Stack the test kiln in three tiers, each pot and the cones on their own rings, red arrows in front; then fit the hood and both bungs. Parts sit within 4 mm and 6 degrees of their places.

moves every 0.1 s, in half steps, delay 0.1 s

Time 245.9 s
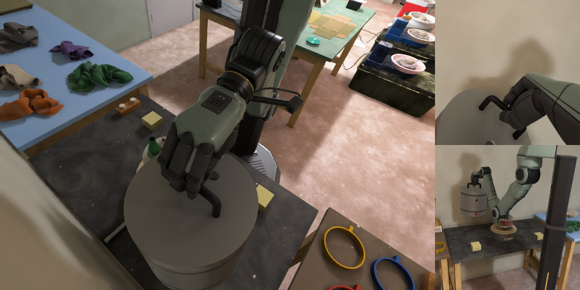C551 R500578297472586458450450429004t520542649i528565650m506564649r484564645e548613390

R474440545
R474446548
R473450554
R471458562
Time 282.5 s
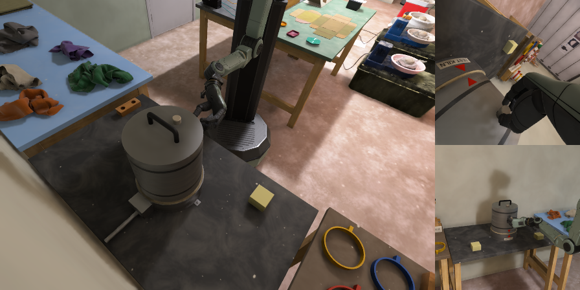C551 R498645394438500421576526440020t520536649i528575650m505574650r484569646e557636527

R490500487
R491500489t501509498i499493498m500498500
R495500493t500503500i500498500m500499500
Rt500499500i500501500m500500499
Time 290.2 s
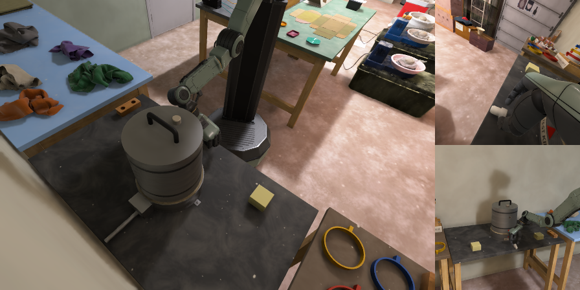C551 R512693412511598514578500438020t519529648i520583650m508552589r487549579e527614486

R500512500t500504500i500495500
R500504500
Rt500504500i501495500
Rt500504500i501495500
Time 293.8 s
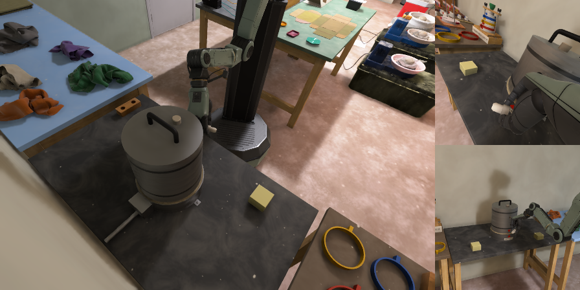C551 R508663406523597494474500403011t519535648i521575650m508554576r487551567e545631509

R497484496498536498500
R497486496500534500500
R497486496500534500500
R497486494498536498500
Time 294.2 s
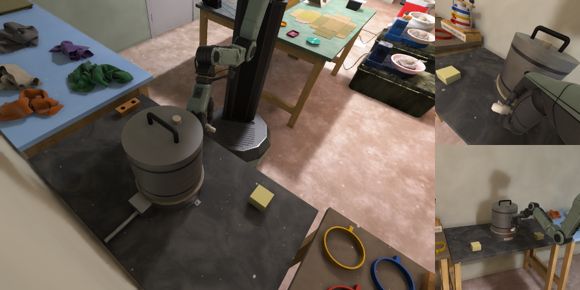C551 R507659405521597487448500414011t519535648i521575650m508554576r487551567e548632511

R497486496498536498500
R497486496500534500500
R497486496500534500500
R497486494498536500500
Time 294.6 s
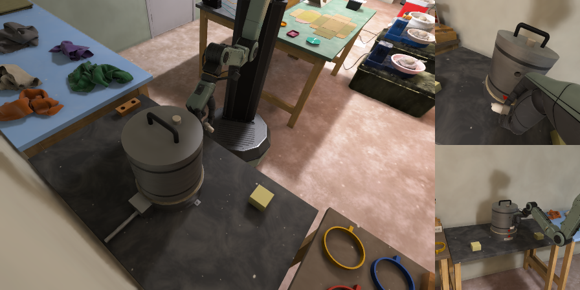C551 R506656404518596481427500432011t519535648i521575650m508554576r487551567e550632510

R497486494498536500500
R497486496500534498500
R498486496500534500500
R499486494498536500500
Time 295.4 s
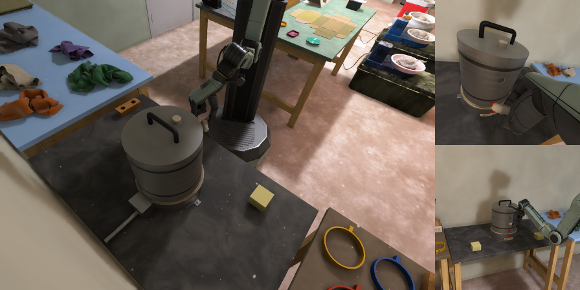C551 R504650401506596471402500480011t519535648i521575650m508554576r487551567e553630502

R499486494498536500500
R497486494500534500500
R497486494500534500500
R497486494500536500500
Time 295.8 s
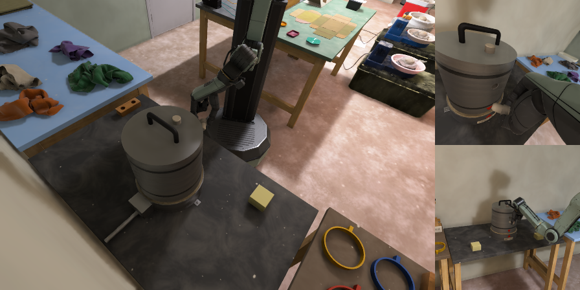C551 R503647400498595469400500508011t519535648i521575650m508554576r487551567e554626495

R499486494498536500500
R499486494498534500500
R499486494500534500500
R497484492500534502500
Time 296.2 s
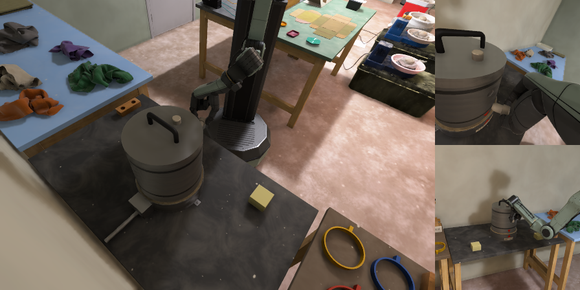C551 R502644398489595469406501535011t519535648i521575650m508554576r487551567e554622486

R497486492500536502500
R497490494498534500500
R499494494498530500500
R498504496500522500500
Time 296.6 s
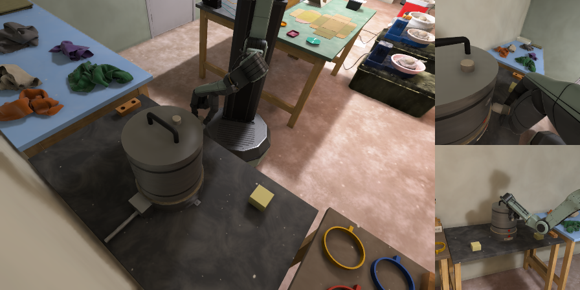C551 R501641397481594472419501558011t519535648i521575650m508554576r487551567e554615477

R498510498500514500500
hold
R500502500
R500500500500500500500
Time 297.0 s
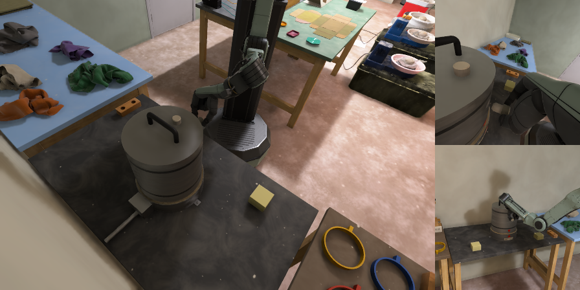C551 R500642396478594474425501566011t519535648i521575650m508554576r487551567e553614475

hold
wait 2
R495500493
R489502489
R490500487
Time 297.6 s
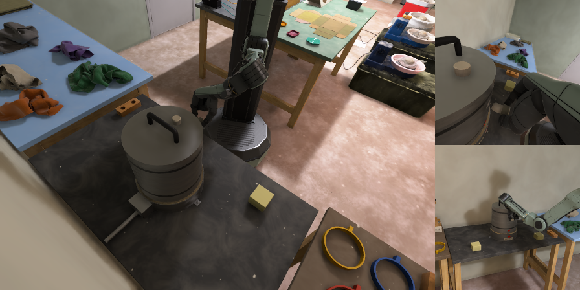C551 R500643395478594474425501566011t519535648i521575650m508554576r487551567e553613474

R490498487
R489498489
R489500489
R489500489
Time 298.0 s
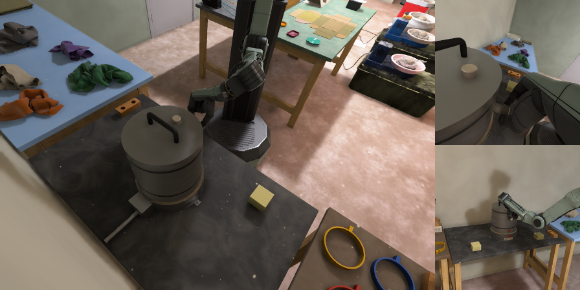C551 R497643393478594474425501566011t519535648i521575650m508554576r487551567e551611472

R491500489
R493500489
R495500491
R495500493
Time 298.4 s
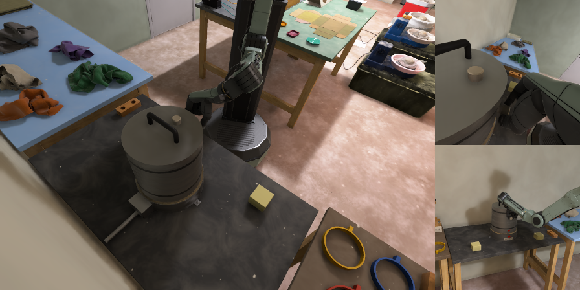C551 R495643390478594474425501566011t519535648i521575650m508554576r487551567e550609470

R495498493
R497498496
hold
hold
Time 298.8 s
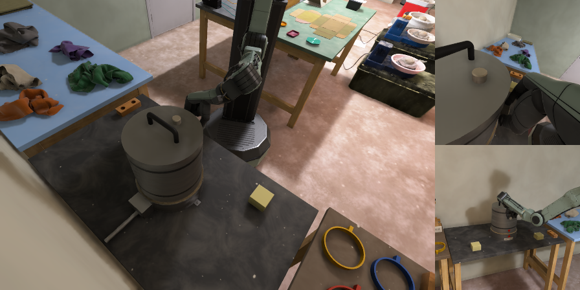C551 R494643389478594474425501566011t519535648i521575650m508554576r487551567e550608469

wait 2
Rt501508498i501492498
Rt500499500i500499500
Ri500501500
hold
Rt501500500i500501500
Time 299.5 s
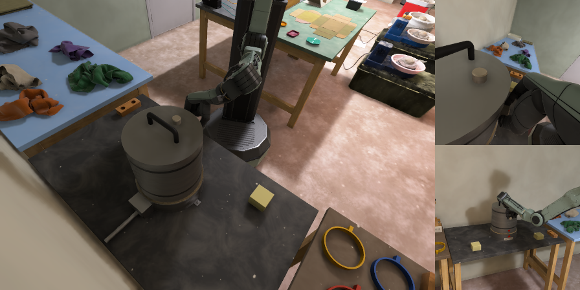C551 R494643389478594474425501566014t519533648i521577650m508554576r487551567e550608469

Rt500499500
Rt500495500i499505500m500500501r500500501
Rt500491500i499509499m500500502r500498506
Rt500491500i499510499m500498508r500499506
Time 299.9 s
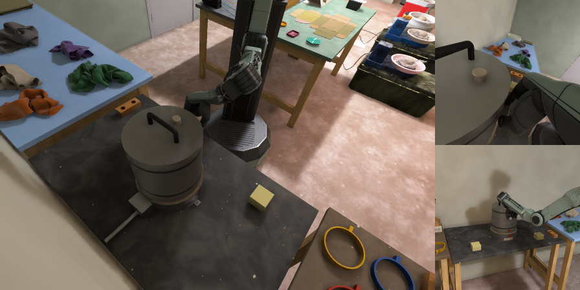C551 R494643389478594474425501566019t519530648i520581650m508554576r487550568e550608469

Rt500496500m500499507r500499507
Rt500499500i500503500m500500507r500499506
Rm499500507r500499505
Rr500500503
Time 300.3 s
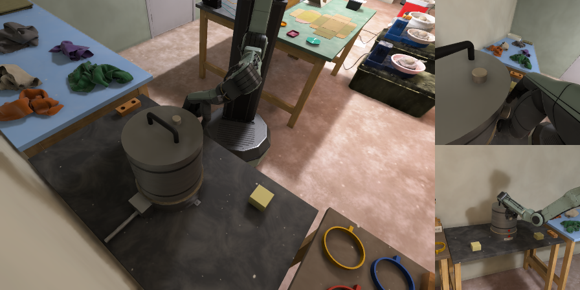C551 R494643389478594474425501566028t519524648i519589650m508553585r487548577e550608469

Rm500500502
Rm500500501
hold
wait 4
R510500513
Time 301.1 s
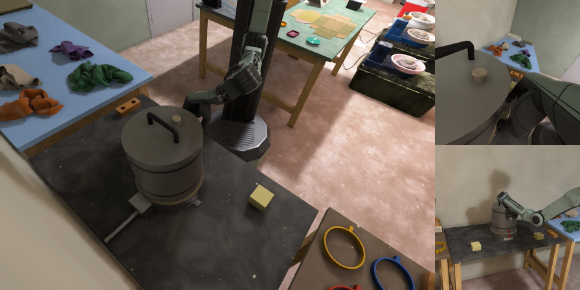C551 R494643389478594474425501566028t519524648i520589650m508552589r487549579e550608469

R523500529
R533498540
R538496549498500504500
R543494558491500509500
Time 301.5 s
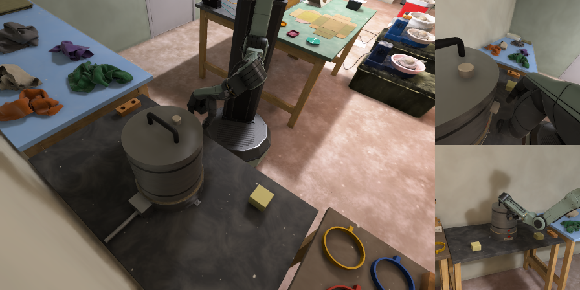C551 R501642397477594473424501566028t519524648i520589650m508552589r487549579e554615477

R551492565487500510500
R551490565484502512500
R547490560484502512500
R535494544489500509500
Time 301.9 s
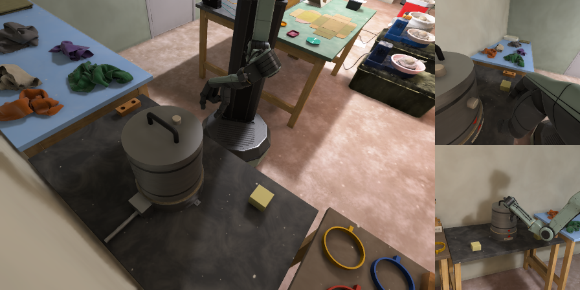C551 R512639411469587462424502566028t519524648i520589650m508552589r487549579e561626493

R521496529493500507500
R508498513
hold
hold
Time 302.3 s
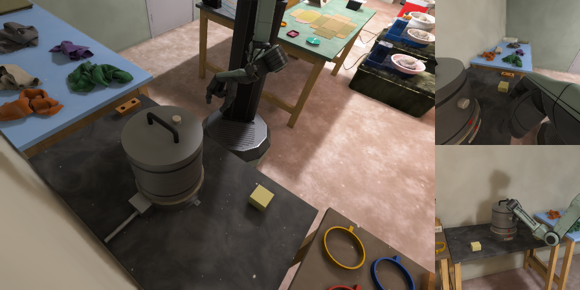C551 R514639415466585459424502565028t519524648i520589650m508552589r487549579e563629498

hold
hold
hold
hold
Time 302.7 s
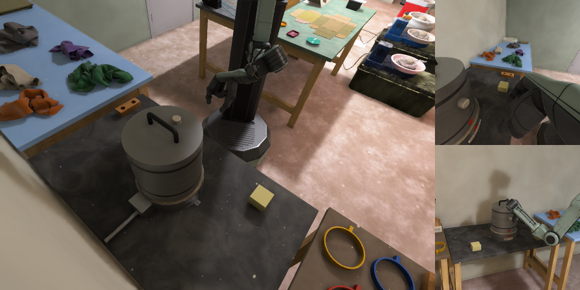C551 R514639415466585460424501566028t519524648i520589650m508552589r487549579e563629498

hold
hold
hold
hold
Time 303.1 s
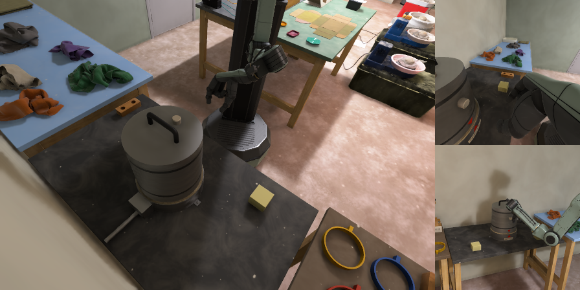C551 R514639415467585460424501566028t519524648i520589650m508552589r487549579e563629498

done
